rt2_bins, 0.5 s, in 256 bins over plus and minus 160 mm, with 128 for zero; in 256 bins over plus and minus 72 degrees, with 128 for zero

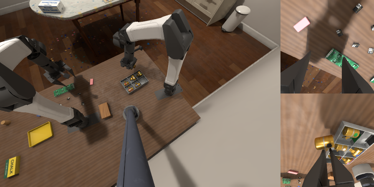R 304 -106 62, -21 23 -95, -73 -69 0, 11. L 321 298 92, -3 -2 -100, -53 85 0, 75. Camera -108 -20 619, 34 -13 -93, -35 -94 0

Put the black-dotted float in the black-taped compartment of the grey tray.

0 50 99 130 128 129 81 229 128 128 128 128 128 128 0
